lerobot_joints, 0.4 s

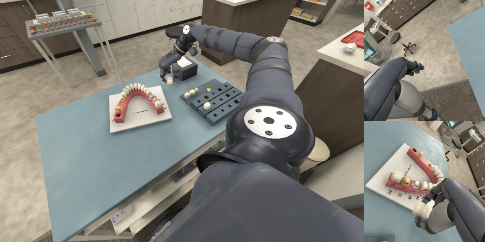R joints 77 78 -81 74 122 -67 -64, 516 -492 128, 0 0 -100, 61 79 0, 15, tips 15 25 124, 15 66 125, 6 45 63, -10 43 56, -22 42 51. L joints 87 62 -56 127 74 -99 59, 460 240 311, 0 0 -100, -100 0 0, 96, tips 15 12 123, 21 -106 124, 4 -106 125, -13 -107 122, -28 -104 102. Torso joints 723. Base. Head -52 52. Camera 97 -59 567, 38 -48 -79, -78 -62 0
{"right_j1.pos": 77.5, "right_j2.pos": 77.8, "right_j3.pos": -81.5, "right_j4.pos": 74.0, "right_j5.pos": 121.5, "right_j6.pos": -66.9, "right_j7.pos": -64.2, "right_grip.pos": 16, "right_thumb_x.pos": 14.6, "right_thumb_y.pos": 25.3, "right_thumb_z.pos": 124.2, "right_index_x.pos": 15.1, "right_index_y.pos": 66.1, "right_index_z.pos": 125.2, "right_middle_x.pos": 6.2, "right_middle_y.pos": 44.7, "right_middle_z.pos": 63.1, "right_ring_x.pos": -10.0, "right_ring_y.pos": 43.4, "right_ring_z.pos": 55.6, "right_little_x.pos": -21.8, "right_little_y.pos": 41.9, "right_little_z.pos": 50.5, "left_j1.pos": 86.9, "left_j2.pos": 61.6, "left_j3.pos": -55.6, "left_j4.pos": 127.3, "left_j5.pos": 74.4, "left_j6.pos": -99.1, "left_j7.pos": 58.8, "left_grip.pos": 100, "left_thumb_x.pos": 15.1, "left_thumb_y.pos": 12.0, "left_thumb_z.pos": 123.1, "left_index_x.pos": 21.1, "left_index_y.pos": -105.7, "left_index_z.pos": 124.2, "left_middle_x.pos": 4.0, "left_middle_y.pos": -106.2, "left_middle_z.pos": 125.3, "left_ring_x.pos": -12.5, "left_ring_y.pos": -106.9, "left_ring_z.pos": 121.5, "left_little_x.pos": -28.1, "left_little_y.pos": -104.4, "left_little_z.pos": 102.2, "t1.pos": 722.8, "forward.pos": 0.0, "left.pos": 0.0, "turn_left.pos": 0.0, "pan.pos": -51.6, "tilt.pos": 51.9}

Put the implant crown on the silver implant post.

{"right_j1.pos": 77.5, "right_j2.pos": 67.2, "right_j3.pos": -79.4, "right_j4.pos": 70.3, "right_j5.pos": 120.7, "right_j6.pos": -73.9, "right_j7.pos": -71.8, "right_grip.pos": 0, "right_thumb_x.pos": 15.8, "right_thumb_y.pos": 40.0, "right_thumb_z.pos": 120.5, "right_index_x.pos": 17.1, "right_index_y.pos": 52.0, "right_index_z.pos": 121.2, "right_middle_x.pos": 6.1, "right_middle_y.pos": 44.3, "right_middle_z.pos": 63.4, "right_ring_x.pos": -10.1, "right_ring_y.pos": 43.7, "right_ring_z.pos": 55.4, "right_little_x.pos": -21.4, "right_little_y.pos": 41.9, "right_little_z.pos": 50.5, "left_j1.pos": 86.9, "left_j2.pos": 61.7, "left_j3.pos": -55.6, "left_j4.pos": 127.3, "left_j5.pos": 74.5, "left_j6.pos": -99.1, "left_j7.pos": 58.8, "left_grip.pos": 100, "left_thumb_x.pos": 15.1, "left_thumb_y.pos": 12.0, "left_thumb_z.pos": 123.1, "left_index_x.pos": 21.1, "left_index_y.pos": -105.7, "left_index_z.pos": 124.2, "left_middle_x.pos": 4.0, "left_middle_y.pos": -106.2, "left_middle_z.pos": 125.3, "left_ring_x.pos": -12.5, "left_ring_y.pos": -106.9, "left_ring_z.pos": 121.5, "left_little_x.pos": -28.1, "left_little_y.pos": -104.4, "left_little_z.pos": 102.2, "t1.pos": 722.8, "forward.pos": 0.1, "left.pos": 0.0, "turn_left.pos": 0.0, "pan.pos": -51.6, "tilt.pos": 51.9}
